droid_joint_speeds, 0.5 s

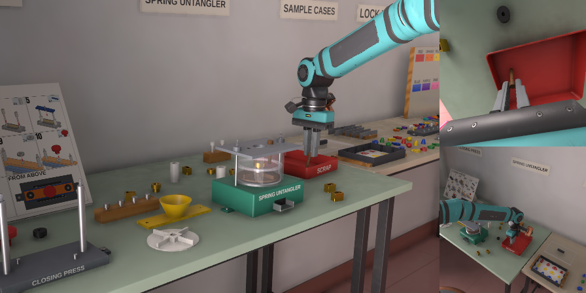R joints 18 2 113 0 66 70, 618 -176 62, 0 1 -100, 100 3 0, 14. Camera -207 982 396, 70 -68 -23, -69 -72 2

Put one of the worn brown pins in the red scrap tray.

[0.07, 0.06, 0.03, 0.00, -0.09, -0.07, 0.91]
